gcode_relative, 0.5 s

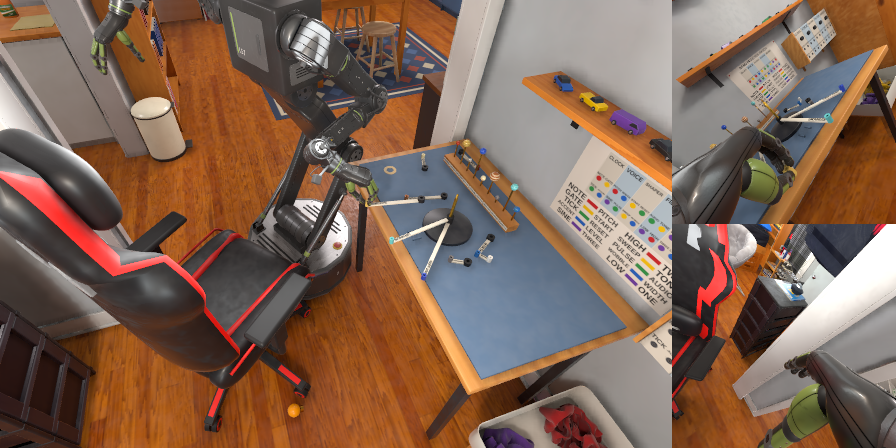R 379 -291 1110, 0 0 -100, 100 0 0, 96, tips 15 -12 123, 21 106 124, 4 106 125, -13 107 122, -28 104 102. L 31 428 791, -16 26 -95, 52 -79 -31, 3, tips 17 -41 122, 25 -60 125, 6 -59 124, -10 -43 56, -22 -42 51. Base. Camera 679 971 1604, -46 -49 -74, -72 69 -1

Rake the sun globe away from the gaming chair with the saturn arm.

T2 G91 G1 X1.7 Y3.8 Z1.8 A0.0 B0.9 C-1.5 S0.0
M100 (base) 0.0 0.0 -1.8
